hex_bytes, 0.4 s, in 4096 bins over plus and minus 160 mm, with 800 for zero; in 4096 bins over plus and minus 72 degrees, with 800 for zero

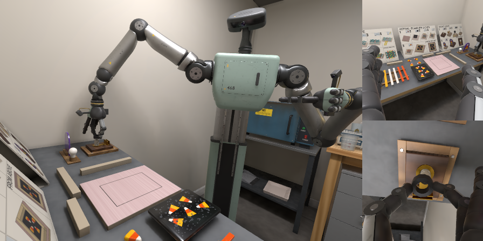R -412 249 838, 1 100 0, -83 1 55, 29, tips 0 -25 144, 23 86 142, 0 22 146, -23 88 140. L 387 -8 520, -94 7 -32, -32 5 95, 126, tips 0 76 145, 23 -74 147, 0 -74 147, -23 -74 147. Base. Camera 338, 1 17 99, 100 -8 0

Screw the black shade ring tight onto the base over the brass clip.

807835854800800800E2C8008008008008008008008008008008008007FF7FE7FC800800800000800800800800800800800800800800800800800800800
